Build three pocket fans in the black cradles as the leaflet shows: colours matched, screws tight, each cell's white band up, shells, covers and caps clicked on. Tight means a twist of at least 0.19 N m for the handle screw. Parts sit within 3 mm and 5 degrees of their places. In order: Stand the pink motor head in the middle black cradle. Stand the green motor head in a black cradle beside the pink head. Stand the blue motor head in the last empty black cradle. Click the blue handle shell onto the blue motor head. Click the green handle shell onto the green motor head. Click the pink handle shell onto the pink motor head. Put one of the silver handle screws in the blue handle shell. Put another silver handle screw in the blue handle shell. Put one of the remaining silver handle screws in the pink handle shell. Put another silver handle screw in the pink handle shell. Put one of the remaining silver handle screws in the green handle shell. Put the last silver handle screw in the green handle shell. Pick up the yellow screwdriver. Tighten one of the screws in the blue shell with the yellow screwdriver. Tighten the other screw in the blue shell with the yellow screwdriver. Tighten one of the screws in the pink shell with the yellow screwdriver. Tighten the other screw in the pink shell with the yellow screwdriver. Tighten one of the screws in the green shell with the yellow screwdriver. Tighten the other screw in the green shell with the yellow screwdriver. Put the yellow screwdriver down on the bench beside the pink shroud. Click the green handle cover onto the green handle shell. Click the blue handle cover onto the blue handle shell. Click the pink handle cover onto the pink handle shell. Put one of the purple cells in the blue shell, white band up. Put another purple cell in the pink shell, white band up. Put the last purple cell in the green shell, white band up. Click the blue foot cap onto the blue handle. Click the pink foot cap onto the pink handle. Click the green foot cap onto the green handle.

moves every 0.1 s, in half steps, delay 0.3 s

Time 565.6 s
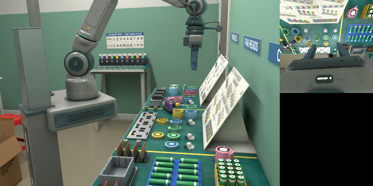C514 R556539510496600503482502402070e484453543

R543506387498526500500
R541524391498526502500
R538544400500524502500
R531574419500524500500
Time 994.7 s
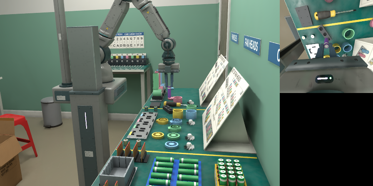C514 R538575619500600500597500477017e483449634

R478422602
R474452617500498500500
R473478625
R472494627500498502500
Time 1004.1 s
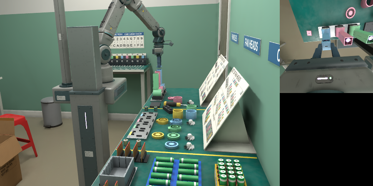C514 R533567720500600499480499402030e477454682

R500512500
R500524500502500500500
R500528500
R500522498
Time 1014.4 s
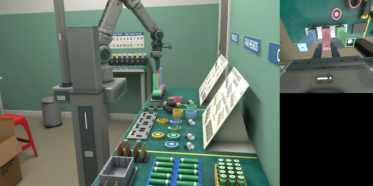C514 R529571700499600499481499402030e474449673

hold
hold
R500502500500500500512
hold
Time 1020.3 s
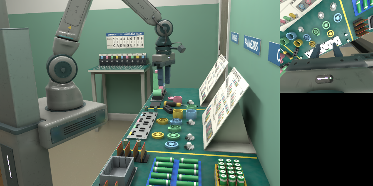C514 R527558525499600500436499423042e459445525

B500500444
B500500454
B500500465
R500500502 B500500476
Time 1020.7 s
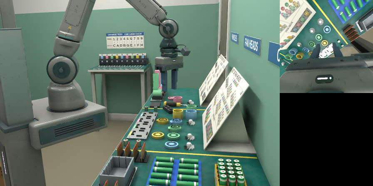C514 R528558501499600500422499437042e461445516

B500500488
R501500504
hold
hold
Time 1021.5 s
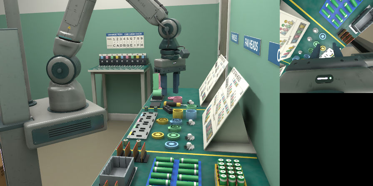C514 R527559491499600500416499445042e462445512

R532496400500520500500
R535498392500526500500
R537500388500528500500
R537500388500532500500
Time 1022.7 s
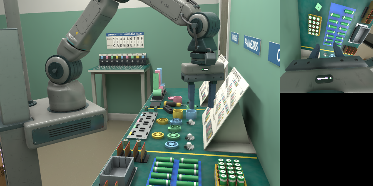C514 R546556434499600500400499497046e489467488

R531536403498536498500
R527564421498536500500
R522586440500534498500
R513604466500532498500
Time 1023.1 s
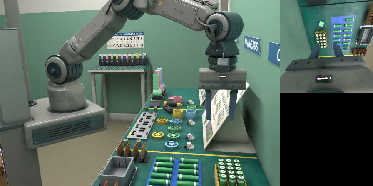C514 R553559412499600500403499524046e497484473

R508612483498530498500
R504612497498528498500
R500608500500524500500
R500598500500520500500
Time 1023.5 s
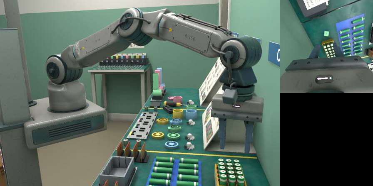C514 R557578401499600500412499547046e502502465

R500586498500514500500
R500568500498508498500
R498554500
R500532502
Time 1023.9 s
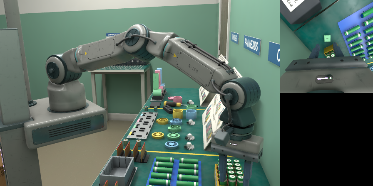C514 R558600401499600500421499561046e504513463

hold
R500500500
hold
R498502500
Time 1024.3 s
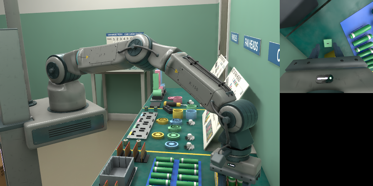C514 R558609401499600499422500562046e505517463

R497514507
R495526511500502500500
R497530508
R499526504
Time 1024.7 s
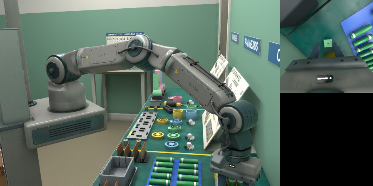C514 R557609401499600499422500562046e505517463

R500514500
hold
hold
hold
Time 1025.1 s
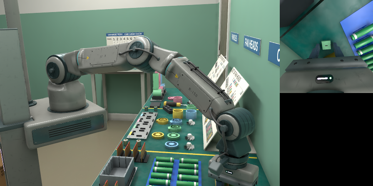C514 R557615402499600500422500563046e506519463

R500500500500500500460
R500500500500500500460
R500500500500500500462
hold
R498488500
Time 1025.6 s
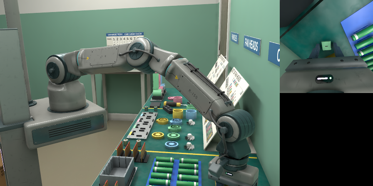C514 R557615402499600499422500563030e506519463

R498468500
R500450500
R500444502
R500458502
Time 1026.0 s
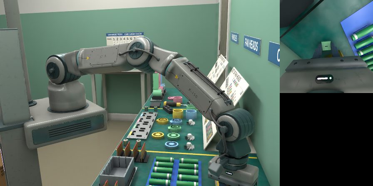C514 R556613402499600500422500563030e505517464

R500478500
hold
hold
hold
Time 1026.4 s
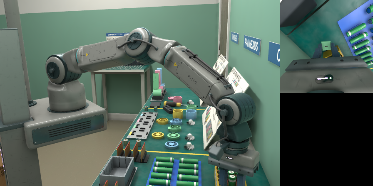C514 R557604402499600499422500563030e505511465

R498472502
R497444505
R491414509
R484404512
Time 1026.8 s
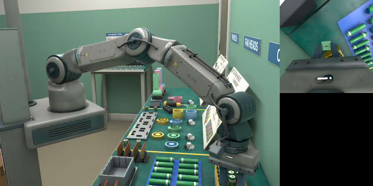C514 R557603402499600500422500563030e505510465

R480392517
R475390522
R466402531
R455422539
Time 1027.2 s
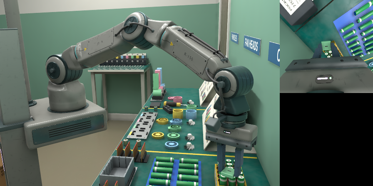C514 R554583405500600499422500563030e502496470

R448456546
R444484546
R451500541
R462500534
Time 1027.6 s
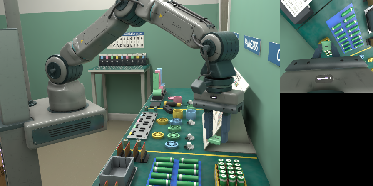C514 R545567412500600499422500563030e495478479

R476500519
hold
hold
hold
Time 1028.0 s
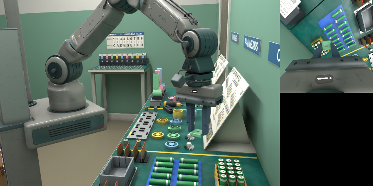C514 R537567419500600499422500563030e491470484

R500498502
B500500505
B500500515
B500500529
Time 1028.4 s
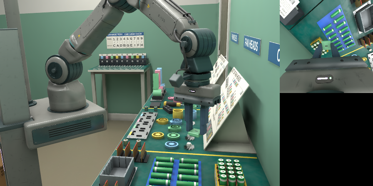C514 R537567419499600500422500563030e491470484

R502500502500498500500 B500500542
R503500504 B500500552
B500500561
B500500568
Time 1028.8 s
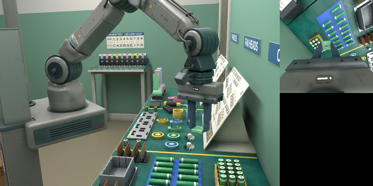C514 R543566428499600500418500557030e492470490

B500500574
R500500502 B500500579
B500500582
B500500583
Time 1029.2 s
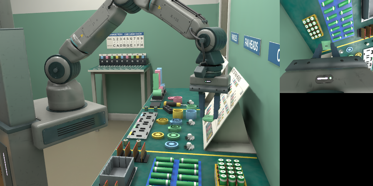C514 R555567454499600500408500540030e494470505

B500500581
B500500579
B500500574
B500500568
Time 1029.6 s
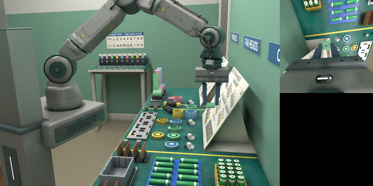C514 R564567489500600499402500518030e492470524

B500500559
R500500498 B500500550
B500500540
B500500529
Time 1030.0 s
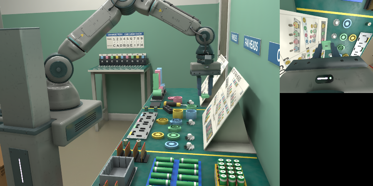C514 R564567519500600499400500498030e487470540

R502500498 B500500516
R501498496 B503500505
B513500500
B529500499
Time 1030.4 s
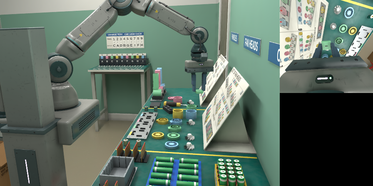C514 R562567533500600499401500489030e484470546

B544500499
B550500500
B548500500
B537500500
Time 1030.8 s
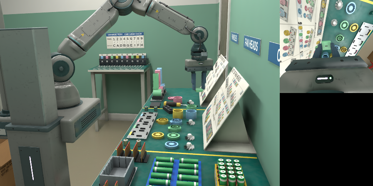C514 R564566542500600500401500489030e486470556

B521500500
hold
hold
hold
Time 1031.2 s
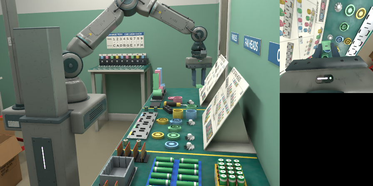C514 R568567558500600499401500489030e489470571

hold
hold
hold
R494496517500498500500
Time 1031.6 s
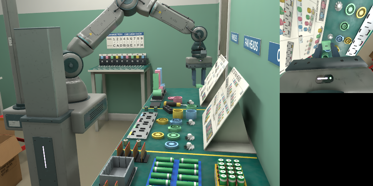C514 R568566558500600499401500489030e489470571

R487492538500494500500
R476490562500488500500
R471494579500482500500
R465498596500478500500
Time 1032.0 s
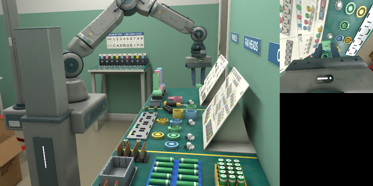C514 R566566561500600499401500487030e488469573

R464496604500472500500
R463496606500468500500
R463498606500468502500
R462498604500466502500
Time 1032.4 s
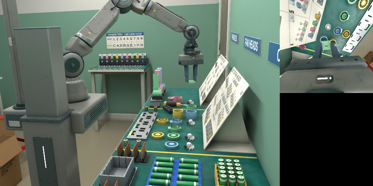C514 R560565580500600499404500471030e481466579

R462498604500464500500
R464496602500462500500
R464498602500462500500
R464498602502462500500
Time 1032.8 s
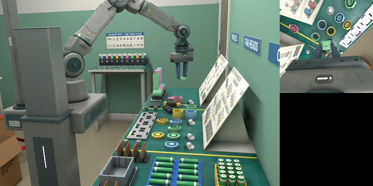C514 R552564602500600499414499449030e475465586

R464498602502462500500
R464496602500462500500
R464498602500462500500
R462500602500464500500
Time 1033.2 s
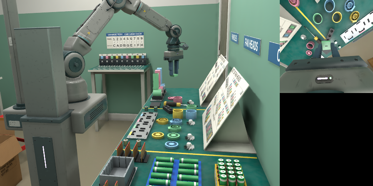C514 R544564623500600500432500427030e471466593

R464498602500466500500
R463498606500466500500
R463498606500468500500
R462498602502472500500
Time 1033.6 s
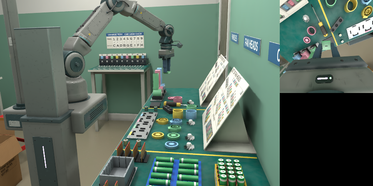C514 R537563644500600499453499412030e469471600

R465500598502476500500
R468504589500480500500
R474508576500484500500
R482518555
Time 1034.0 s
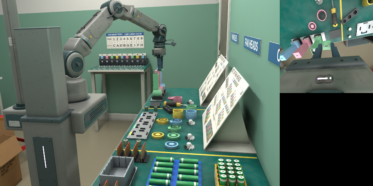C514 R529563666500600499473500404030e467478609

R488526532502496500500
R496522513
R499508504500500500500
hold
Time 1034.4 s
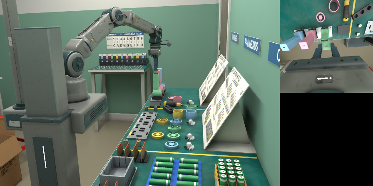C514 R525567678500600499480499402030e467486615

hold
R500516500
R500530502
R500532502
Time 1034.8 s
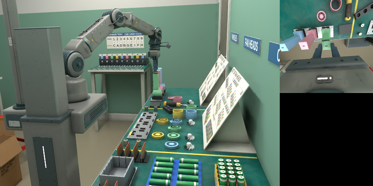C514 R525568679500600499480499402030e467487616

R500522500500498500500
R500520498
hold
R500512500
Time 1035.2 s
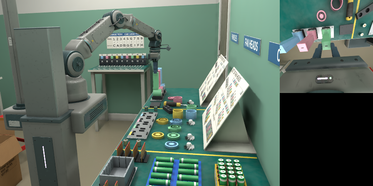C514 R525571679500600500480500402030e468488617

R500502500
R500498500
R500494500
hold
R502494500
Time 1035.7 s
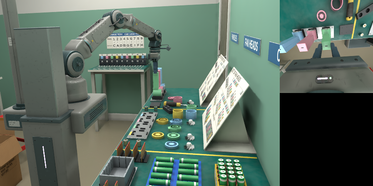C514 R525571679500600499480499402030e468488617

hold
R500498498
hold
hold
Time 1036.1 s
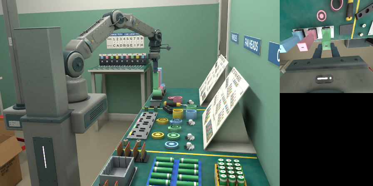C514 R525571679500600499481499402030e468488617

R500500500
R500504500
hold
R500504500
